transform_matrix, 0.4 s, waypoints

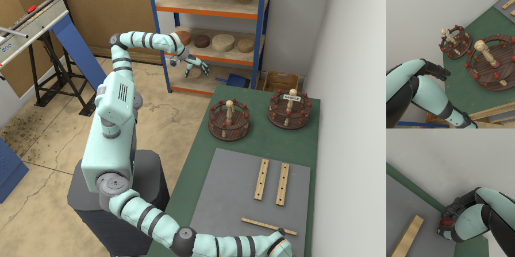R 700 -471 902, 0 0 -100, 86 -51 0, 12, tips 13 26 104, 20 50 106, 5 52 105. L 401 369 1147, 0 0 -100, -100 0 0, 81, tips 13 10 103, 18 -89 104, 3 -90 105. Base. Camera 412 -739 2014, -3 66 -75, 100 -4 -8
right matrix: 0.508 0.862 -0.005 0.700 0.862 -0.508 -0.003 -0.471 -0.005 -0.003 -1.000 0.902; gripper: 0.012; thumb: 0.013 0.026 0.104; index: 0.020 0.050 0.106; middle: 0.005 0.052 0.105
left matrix: -0.003 -1.000 0.001 0.401 -1.000 0.003 0.000 0.369 0.000 -0.001 -1.000 1.147; gripper: 0.081; thumb: 0.013 0.010 0.103; index: 0.018 -0.089 0.104; middle: 0.003 -0.090 0.105
base: 0.000 0.000 0.000

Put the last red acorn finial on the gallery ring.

right matrix: 0.508 0.862 -0.005 0.700 0.862 -0.508 -0.003 -0.470 -0.005 -0.003 -1.000 0.906; gripper: 0.000; thumb: 0.014 0.033 0.102; index: 0.019 0.045 0.104; middle: 0.006 0.048 0.104
left matrix: -0.003 -1.000 0.001 0.401 -1.000 0.003 0.001 0.369 -0.001 -0.001 -1.000 1.147
